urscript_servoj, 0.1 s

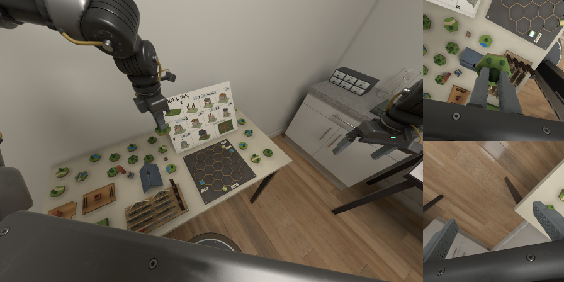R joints -41 133 32 111 -63 23 143, 470 -424 279, 0 0 -100, 0 100 0, 110. L joints 131 33 -118 121 -70 27 -46, 451 240 331, 0 1 -100, -64 -77 -1, 14. Torso joints 775. Base. Head 9 50. Camera 126 12 666, 63 10 -77, 16 -99 0
servoj([-0.7153, 2.3140, 0.5612, 1.9363, -1.0936, 0.3938, 2.4908]) # right
rq_move(0) # right
servoj([2.2848, 0.5751, -2.0555, 2.1076, -1.2241, 0.4693, -0.8002]) # left
rq_move(222) # left
set_torso([0.775])
set_base([0.000, 0.000, 0.0000])
set_head([0.1559, 0.8740])

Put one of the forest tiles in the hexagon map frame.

servoj([-0.7171, 2.3138, 0.5612, 1.9356, -1.0922, 0.3932, 2.4905]) # right
servoj([2.2159, 0.4412, -1.9955, 2.0874, -1.1741, 0.4392, -0.5356]) # left
rq_move(255) # left
set_base([0.000, 0.000, -0.0004])
set_head([0.1529, 0.8739])
